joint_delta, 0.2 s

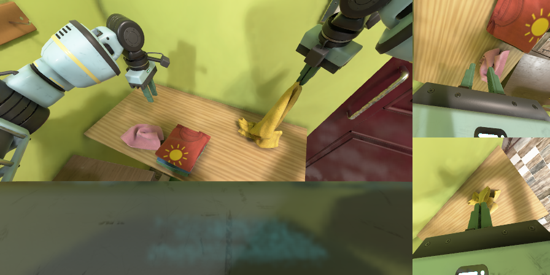R joints 118 51 -87 102 88 -98 104, 506 -295 320, 21 -9 -97, -80 -59 -12, 3. L joints 97 33 -74 80 81 -100 -56, 562 212 213, 3 0 -100, -98 20 -3, 28. Torso joints 487. Base. Head 0 56. Camera 125 0 568, 56 0 -83, 0 -100 0

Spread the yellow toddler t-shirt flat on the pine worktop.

R385475553454462484473497 L419463532430461490458500 T525 B500500500
